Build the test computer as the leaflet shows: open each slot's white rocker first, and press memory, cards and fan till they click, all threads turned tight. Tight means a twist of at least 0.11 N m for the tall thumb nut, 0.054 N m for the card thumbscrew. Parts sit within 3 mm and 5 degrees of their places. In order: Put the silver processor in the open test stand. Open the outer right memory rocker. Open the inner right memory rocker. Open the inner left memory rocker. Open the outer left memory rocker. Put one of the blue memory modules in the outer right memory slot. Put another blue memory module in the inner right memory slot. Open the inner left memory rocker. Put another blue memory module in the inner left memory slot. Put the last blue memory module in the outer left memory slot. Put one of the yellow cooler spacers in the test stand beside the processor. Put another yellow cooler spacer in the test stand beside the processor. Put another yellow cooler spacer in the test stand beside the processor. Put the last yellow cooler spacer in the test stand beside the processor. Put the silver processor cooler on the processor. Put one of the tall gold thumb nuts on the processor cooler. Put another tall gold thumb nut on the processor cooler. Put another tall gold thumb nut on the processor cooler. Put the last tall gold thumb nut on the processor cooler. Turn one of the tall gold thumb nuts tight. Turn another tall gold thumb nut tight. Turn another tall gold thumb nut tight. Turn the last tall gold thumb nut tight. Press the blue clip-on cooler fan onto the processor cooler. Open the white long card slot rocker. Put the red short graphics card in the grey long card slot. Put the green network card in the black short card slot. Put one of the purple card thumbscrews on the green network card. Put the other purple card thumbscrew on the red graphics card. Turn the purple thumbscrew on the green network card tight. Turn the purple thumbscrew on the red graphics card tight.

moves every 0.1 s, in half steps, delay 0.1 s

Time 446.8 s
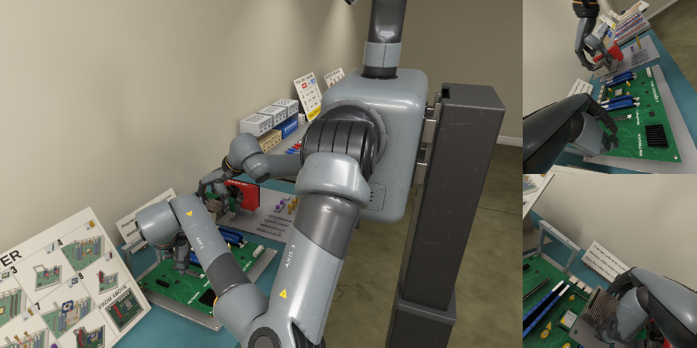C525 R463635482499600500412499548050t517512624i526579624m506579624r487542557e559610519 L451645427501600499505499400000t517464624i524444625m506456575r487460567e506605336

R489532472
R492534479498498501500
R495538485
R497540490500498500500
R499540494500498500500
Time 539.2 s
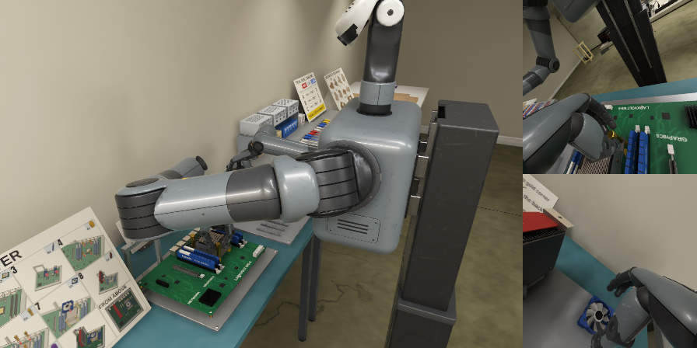C525 R477660582500600499411501545076t517500623i528593625m506593625r487541567e578620531 L467655463499600499405499468017t517470623i525436625m506436624r487459563e452575377

L502500499502404499500r500500502
L503498501502420499500
L504498500502428499500e513502454
L505500502503430501500
L505500502503430501500
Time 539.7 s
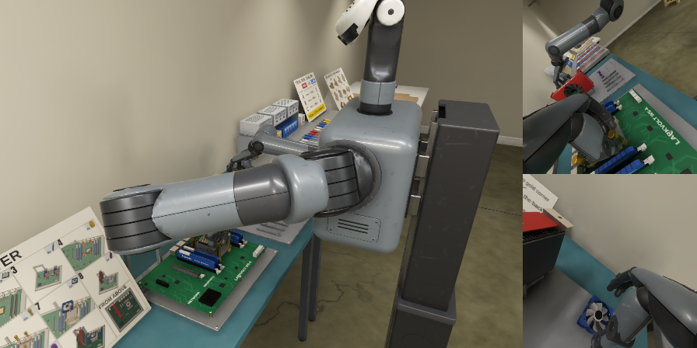C525 R477660582500600499411500545076t517500623i528593625m506593625r487541567e578619531 L467655463500600498461498408017t517470623i525436625m506436624r487460566e454570361

L504498500503428501500
L503500501501416502500
L502500504501400502500
L500498504504392503500
L500498504502390504500
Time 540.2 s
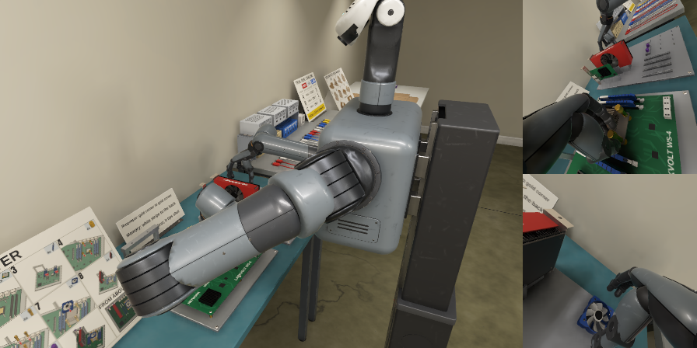C525 R477660582500600499411500545076t517500623i528593625m506593625r487541567e578619531 L468655463500600498536498407017t517470623i525436625m506436624r487460567e462590353

L500500504501388502500e525588574
L499500503501390502500
L499498503499400503500
L501498502498414501500
L503500501498446501500
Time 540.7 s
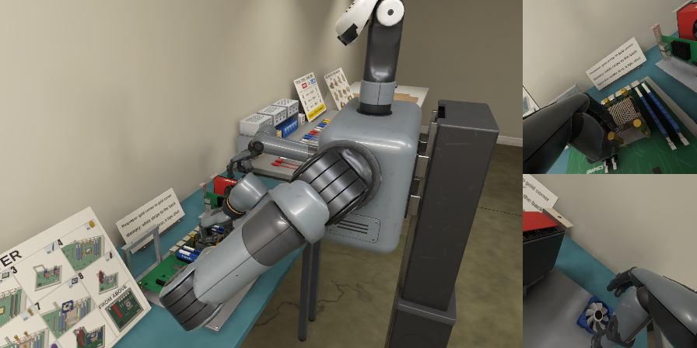C525 R477660582500600499411500545076t517500623i528593625m506593625r487541567e578619531 L468654464501600500598499481017t517470623i525436625m506436624r487460567e470613371

hold
L500498500499496503500
hold
L500500500i500502500m500502500
Lt500496500i500505500m500505500
